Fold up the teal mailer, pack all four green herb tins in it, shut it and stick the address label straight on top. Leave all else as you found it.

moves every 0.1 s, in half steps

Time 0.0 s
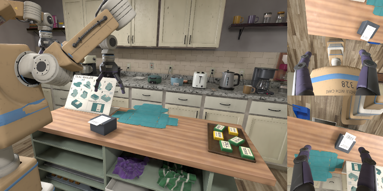C516 R456548443500600500401500516126t500426646i500574647e476468392 L369522467500600500599500484126t500575646i500426647e321459428

R497496497t500501500i500499500 L497498497t500499500i500501500
R488494505503480503500t500512500i500488500 L472506507501496490500t500488500i500512500
R474490514506450508500 L436516521504488477500
R460484524511432512500t500511499i500489499 L408518531505482470500t500489500i500511500
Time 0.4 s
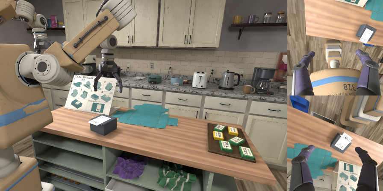C516 R453547445495600503400495491109t500437646i500562647e476467392 L361524471511599502599490490110t500564646i500437647e307457435

R459482525513428512500t500507499i500490499 L401520533504482466500t500493500i500511500
R465484522515428510500t500506500i500489500 L407522530504482466500t500494500i500511500
R466486521518426510500t500505500i500488500 L410522530502482467500t500495500i500511500
R466486521519428509500t500506500i500488500 L411520531499484467500t500494500i500511500
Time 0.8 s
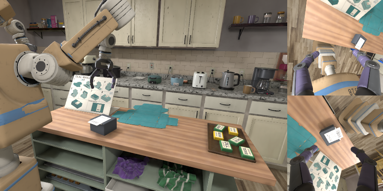C516 R445544451484598509421492439089t500444646i500550647e476468392 L341529479535593507593465503090t500556646i500449647e270464447

R466486523522430506500t500507500i500488500 L410522530498484466500t500493500i500511500
R463486524524430506500t500508500i500488500 L408524531498484466500t500492500i500511500e374570482
R463486524524430506500t500508500i500488500 L407524533497484468500t500492500i500511500
R465486522526430504500t500508500i500488500e505510510 L432516523497488476500t500492500i500512500
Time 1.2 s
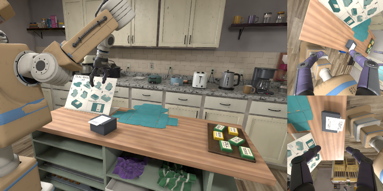C516 R437542457474595514463504407066t500454646i500536647e476468392 L322535486556582510581443514068t500546646i500462647e241480443

R465486522529430504500t500508500i500495500 L471506509t500492500i500511500
R469486523531432504500t500508500i500495500 Lt500493500i500505500
R470488522533434502500t500511500i500496500 Lt500489500i500505500
R467488522535432499500t500511500 Lt500488500
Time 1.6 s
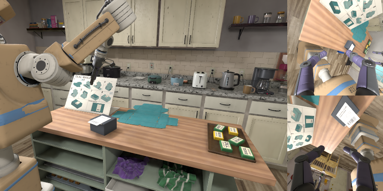C516 R429539462463591520514526405048t500465646i500530647e477469394 L321535487558581511580441515049t500535647i500470647e237483442

R465486522538434499500t500508499i500486497 Lt500496499i500509498
R465484522538436499500t500504500i500499500 Lt500487496i500522493
R465486522540438498500t500509498i500488497 Lt500498500i500499500
R466486523544436496500t500501500i500505501
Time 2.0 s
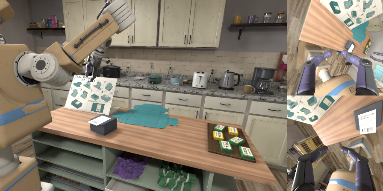C516 R421536468454585526556550434030t500475645i500521645e477470396 L321535487558581511580441515029t500526645i500481645e237483442

R467486522544440496500i500505501
R475490516532456497500t500496501
R489494506
R499496499503496500500
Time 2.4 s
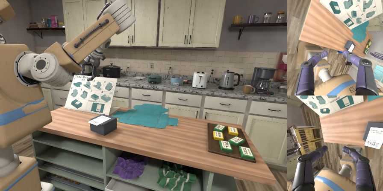C516 R416535471449581528571558461040t500471646i500528647e477470397 L321535487558581511580441515040t500529646i500472647e237483442

hold
hold
R500498497
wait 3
R500496494 L500494494
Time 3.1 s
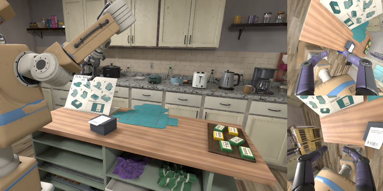C516 R417535471449581528571558461040t500471646i500528647e477470397 L321535487558581511580441515040t500529646i500472647e237483442

hold
hold
hold
hold
B500504498
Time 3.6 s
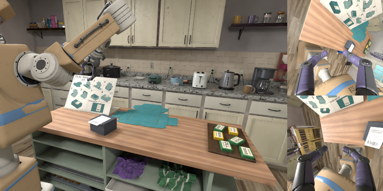C516 R417535471449581528571558461040t500471646i500528647e477470397 L321535486558581511580441515040t500529646i500472647e237483442

R500496497 B499513494
B497526488
B496538482
B496547478
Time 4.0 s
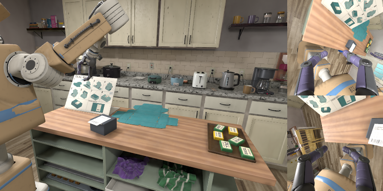C516 R410535469450581530569559458040t500471646i500528647e466470394 L315534488558581509580442512040t500529646i500472647e228483446

B496552475
B495555474
B495555475
B496549477
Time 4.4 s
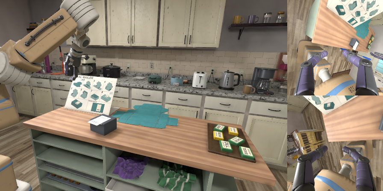C516 R392534467452581534566558453040t500471646i500528647e444470387 L299535493558581504581441506040t500529646i500472647e211483458

B496541480
B497532485
B498519491
B499509496
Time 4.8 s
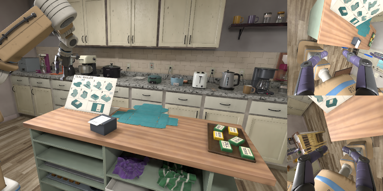C516 R381534466454581536564558450040t500471646i500528647e430470384 L289535497559581501581441503040t500529646i500472647e201483466

B500504497
B500507493
L496498499 B500512488
R490496499 B501517483
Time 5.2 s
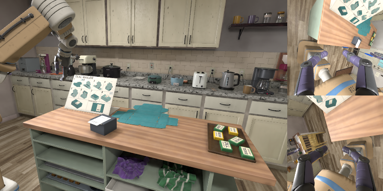C516 R381535465455581537562559448040t500471646i500528647e426470382 L290534498558581500581442501040t500529646i500472647e198483469

B501523478
B501528473
B501532469
B501536465
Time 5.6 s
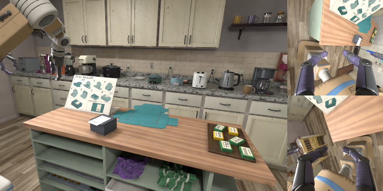C516 R375535464458581541558559444040t500471646i500528647e414470377 L287535503558581496581442494040t500529646i500472647e194483482

B501540461
B501544456
B502548453
B503552450
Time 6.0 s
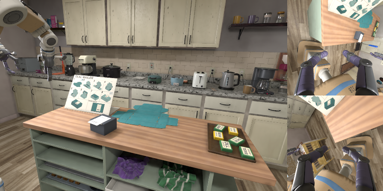C516 R367535461463581546550559437040t500471646i500528647e394470370 L284535511557581488580442484040t500529646i500472647e190483503

B503555447
B503557444
B503561441
B503565437
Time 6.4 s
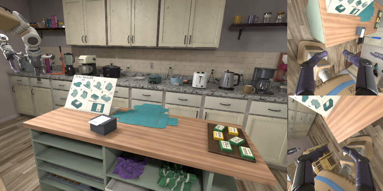C516 R353535459473581552537559428040t500471646i500528647e359470365 L282535525554581477575442469040t500529646i500472647e188483538

B504565436
B504569433
B504570433
B504570433
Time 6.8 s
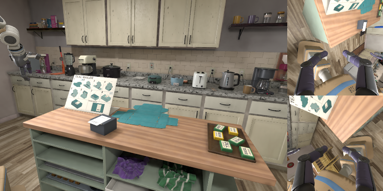C516 R341535461483581556524559423040t500471646i500528647e333470366 L283535538549581468568442456040t500529646i500472647e191483564

B505571430
B505572429
B505573429
B504572430
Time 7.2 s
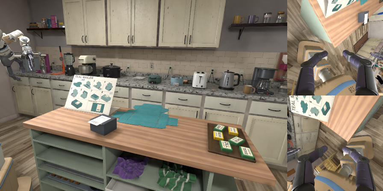C516 R327535465495581558506559419040t500471646i500528647e299470374 L286535553541581458557442442040t500529646i500472647e203483598

B504571431
B504571432
B505572431
B505568433
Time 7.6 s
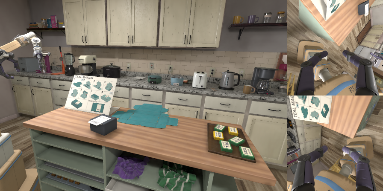C516 R313534472508581558489559420040t500471646i500528647e267470389 L293535566531581450543442431040t500529646i500472647e221483628

B504567435
B503566436
B503564438
B504560441
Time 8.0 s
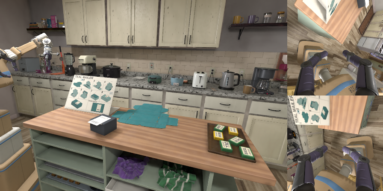C516 R303534481519581555474559423040t500471646i500528647e241470408 L301535577521581445529441424040t500529646i500472647e243483652

B503557445
B503555446
B502550451
B502548453
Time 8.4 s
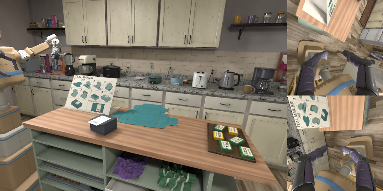C516 R296535489528581551462558428040t500471646i500528647e223470428 L310535585512581443517441421040t500529646i500472647e264483668

B502544457
B502539462
B501535466
B501532470
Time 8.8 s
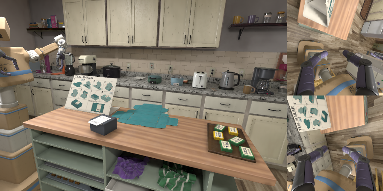C516 R291535497534581547452558434040t500471646i500528647e210470447 L318535590504581442506441419040t500529646i500472647e285483679

B501526476
B500521479
B500516483
B500512488
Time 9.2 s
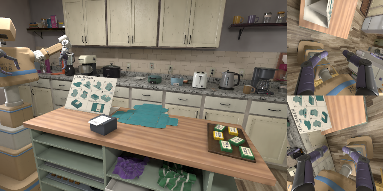C516 R289534501537581545449558437040t500471646i500528647e206470455 L321535592500581441501441419040t500529646i500472647e293483682

B500507494
B500503497
B500503497
B500507493
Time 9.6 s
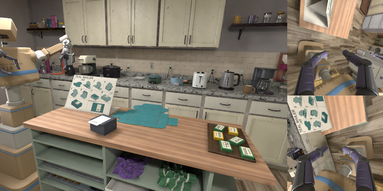C516 R289535501537581545448558438040t500471646i500528647e205470456 L322535592500581441500441419040t500529646i500472647e294483683

B500513488
B500518483
B501522480
B501526475
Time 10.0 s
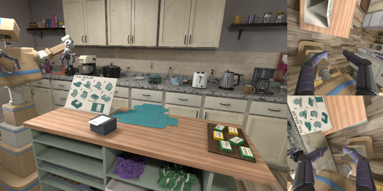C516 R288534504540581543445559440040t500471646i500528647e202470463 L325535594497581442496441419040t500529646i500472647e301483686

B501531470
B501536466
B501539463
B501544458
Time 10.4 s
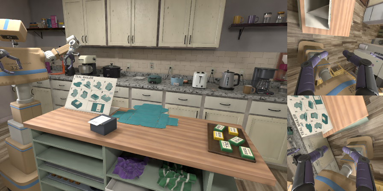C516 R286535511544581539439559446040t500471646i500528647e196470479 L332535596491581442488442420040t500529646i500472647e318483690

B502548454
B503551451
B503555447
B503558445
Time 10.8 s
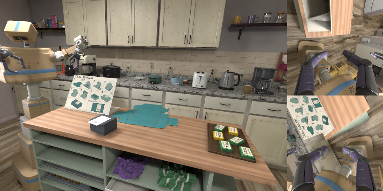C516 R284535523550581531431559457040t500471646i500528647e190470510 L344535599481581445474442423040t500529646i500472647e350483694

B503560443
B503563440
B503565437
B504566437
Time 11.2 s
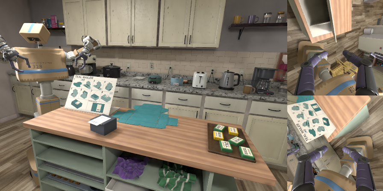C516 R284534535554581522425559469040t500471646i500528647e189470533 L356535600473581448463441428040t500529646i500472647e373483693

B504570433
B504569433
B505572432
B505572432
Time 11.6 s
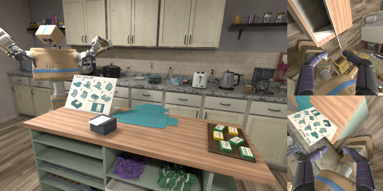C516 R287534549558581511420559485040t500471646i500528647e194470567 L370535598463581455448442437040t500529646i500472647e406483686

B504573430
B504572430
B505573430
B505572431
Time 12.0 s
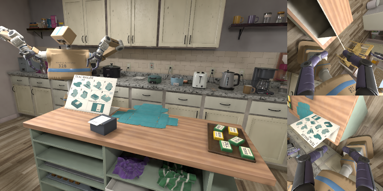C516 R293534563559581498419559502040t500471646i500528647e206470601 L385535593454581464436442450040t500529646i500472647e439483671

B504571432
B504572432
B504570434
B504566436
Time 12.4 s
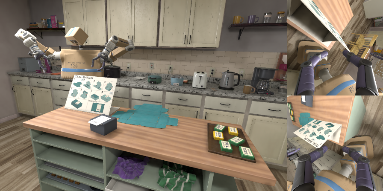C516 R302534575557581486421558519040t500471646i500528647e224470629 L398535586447581474427441464040t500529646i500472647e466483651

B504566437
B504563440
B503560443
B503557445
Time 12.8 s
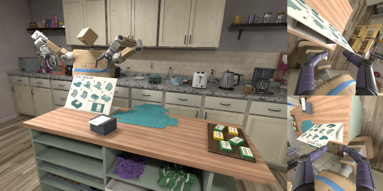C516 R312534583553581476426558533040t500471646i500528647e245470652 L408535576444581484422441478040t500529646i500472647e487483628

B503555447
B502550453
B502547456
B502543458
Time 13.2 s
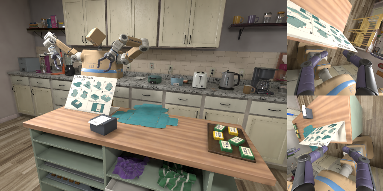C516 R321534589549581468432558544040t500471646i500528647e265470667 L415535568442581493420441490040t500529646i500472647e501483607

B501539462
B501535467
B501530471
B501526475
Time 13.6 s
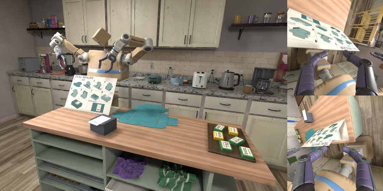C516 R327534593545581463437558551040t500471646i500528647e280470676 L419535561441581499419441499040t500529646i500472647e508483591

B500521480
B500517484
B500512488
B500507493
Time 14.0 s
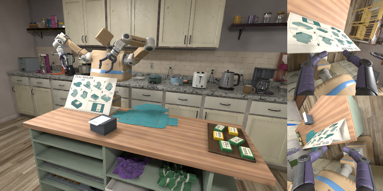C516 R331534594543581461440558554040t500471646i500528647e288470680 L420535558441581502419441503040t500529646i500472647e511483583

hold
hold
hold
hold
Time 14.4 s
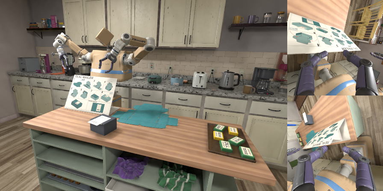C516 R330535594543581461440558554040t500471646i500528647e288470680 L420535558442581502419441503040t500529646i500472647e512483582

hold
hold
B500503500
B499508499
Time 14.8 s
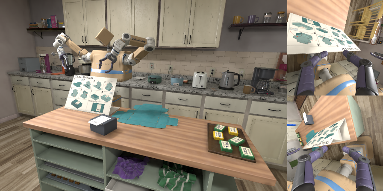C516 R331535594543581461440559554040t500471646i500528647e289470680 L420535558442581502419442503040t500529646i500472647e512483582

B498513498
B498518498
B498522498
B497528497
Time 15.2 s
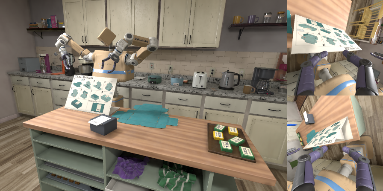C516 R337535593543581461440559555040t500471646i500528647e296470678 L427535556442581503419442504040t500529646i500472647e519483580

B496532497
B495536496
B495541496
B495544496
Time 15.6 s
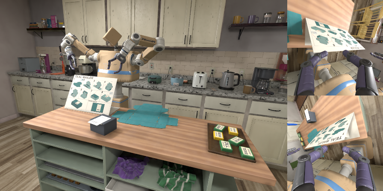C516 R352534590543581460441559555040t500471646i500528647e311470676 L441535551442581503419442504040t500529646i500472647e533483574

B495549495
B494551494
B494556494
B494557494
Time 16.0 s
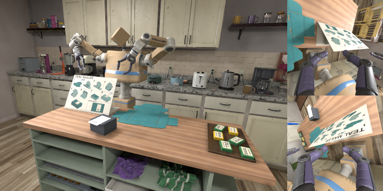C516 R373535584542581459442559556040t500471646i500528647e334470671 L461535544442581504419442506040t500529646i500472647e554483566

B493560494
B492564494
B493564494
B493567493
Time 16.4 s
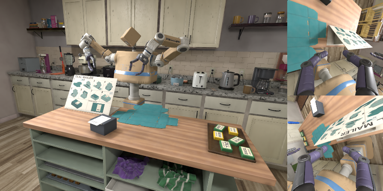C516 R398535577541581459443559557040t500471646i500528647e360470665 L485535536442581505419442507040t500529646i500472647e578483556

B492567493
B492567493
B493568493
B493566493
